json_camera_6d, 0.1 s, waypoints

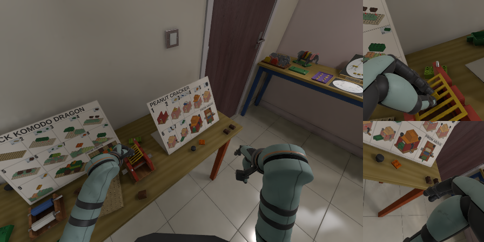R 202 151 480, 0 73 68, 4 -68 73, 81, tips 13 -10 103, 18 89 104, 3 90 105. L -218 139 621, 41 32 85, 67 53 -52, 0, tips 12 -33 104, 16 -44 105, 3 -45 105. Base. Head 2 40. Camera 1417, 0 -71 -70
{"right": {"position": [0.202, 0.151, 0.480], "rotation": [-0.999, -0.023, 0.031, 0.038, -0.683, 0.729], "gripper": 0.081, "thumb": [0.013, -0.010, 0.103], "index": [0.018, 0.089, 0.104], "middle": [0.003, 0.090, 0.105]}, "left": {"position": [-0.218, 0.139, 0.621], "rotation": [0.623, -0.782, -0.001, 0.667, 0.533, -0.522], "gripper": 0.000, "thumb": [0.012, -0.033, 0.104], "index": [0.016, -0.044, 0.105], "middle": [0.003, -0.045, 0.105]}, "base": [0.000, 0.000, 0.000], "head": [0.037, 0.698]}

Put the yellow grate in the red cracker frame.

{"right": {"position": [0.203, 0.151, 0.480], "rotation": [-0.999, -0.023, 0.030, 0.038, -0.683, 0.729], "gripper": 0.081, "thumb": [0.013, -0.010, 0.103], "index": [0.018, 0.089, 0.104], "middle": [0.003, 0.090, 0.105]}, "left": {"position": [-0.218, 0.150, 0.632], "rotation": [0.663, -0.744, 0.078, 0.665, 0.539, -0.517], "gripper": 0.000, "thumb": [0.013, -0.049, 0.098], "index": [0.016, -0.033, 0.101], "middle": [0.004, -0.041, 0.103]}, "base": [0.000, 0.000, 0.000], "head": [0.037, 0.698]}
